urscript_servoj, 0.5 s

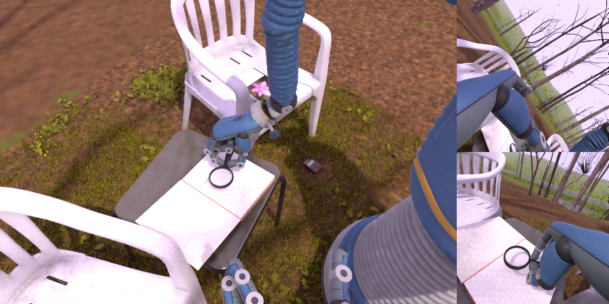R joints 98 14 -10 106 -11 52 33, 604 -442 527, 17 21 -96, 87 -49 5, 0, tips 30 57 176, 33 90 179, 11 72 102, -19 69 90. L joints 94 46 40 106 82 -50 -93, 614 68 907, -13 -99 6, -99 12 -3, 154, tips 26 17 196, 37 -167 199, 7 -168 200, -22 -169 194. Torso joints 171. Camera 761 246 1483, -15 -61 -78, -97 24 0
servoj([1.7141, 0.2416, -0.1786, 1.8530, -0.1975, 0.9059, 0.5798]) # right
rq_move(255) # right
set_thumb([0.030, 0.057, 0.176]) # right
set_index([0.033, 0.090, 0.179]) # right
set_middle([0.011, 0.072, 0.102]) # right
set_ring([-0.019, 0.069, 0.090]) # right
servoj([1.6472, 0.8073, 0.6968, 1.8526, 1.4342, -0.8732, -1.6231]) # left
rq_move(0) # left
set_thumb([0.026, 0.017, 0.196]) # left
set_index([0.037, -0.167, 0.199]) # left
set_middle([0.007, -0.168, 0.200]) # left
set_ring([-0.022, -0.169, 0.194]) # left
set_torso([0.171])

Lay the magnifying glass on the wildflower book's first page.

servoj([1.6129, 0.2392, -0.1436, 1.7853, -0.1902, 0.9236, 0.5752]) # right
set_thumb([0.031, 0.069, 0.170]) # right
set_index([0.035, 0.078, 0.172]) # right
set_middle([0.011, 0.071, 0.102]) # right
set_ring([-0.019, 0.068, 0.091]) # right
servoj([1.6471, 0.8078, 0.6966, 1.8529, 1.4341, -0.8730, -1.6240]) # left
